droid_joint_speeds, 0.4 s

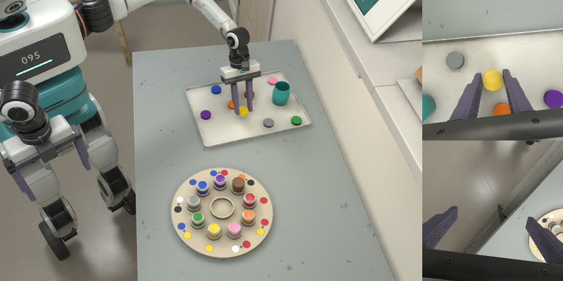R joints 116 25 -95 87 -67 97 -118, 466 -100 313, 0 0 -100, 0 100 0, 128. L joints 100 99 -117 94 -84 55 -26, 390 562 59, 33 -11 -94, -32 -95 0, 38. Torso joints 377. Camera 1108 -157 1123, -49 39 -78, 62 79 1

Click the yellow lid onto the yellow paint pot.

[0.00, 0.00, 0.00, 0.00, 0.00, 0.00, 0.00, 0.00, -0.06, -0.41, 0.14, 0.18, -0.19, 0.02, 0.67, 0.75, 0.000]
